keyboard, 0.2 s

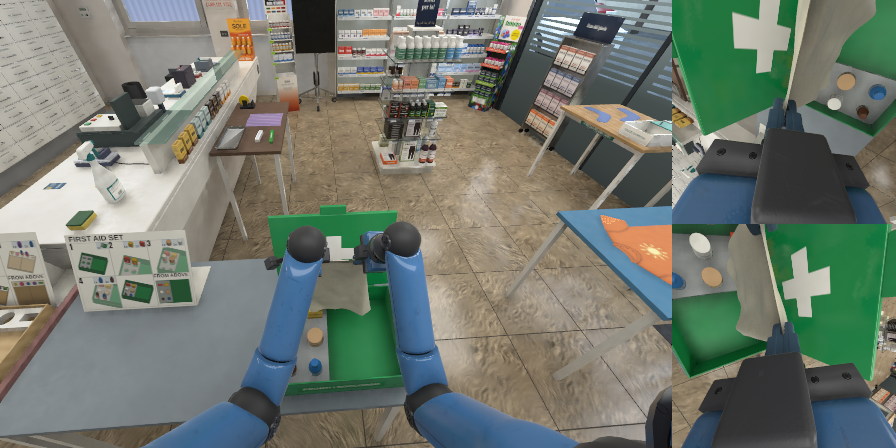R 63 579 478, -30 83 46, -7 -50 86, 4. L -66 580 467, -4 87 50, 7 50 -86, 6. Base. Camera 1727, 0 68 73, 100 0 0

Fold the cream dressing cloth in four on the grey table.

L> x1 B 3 -32 0.0
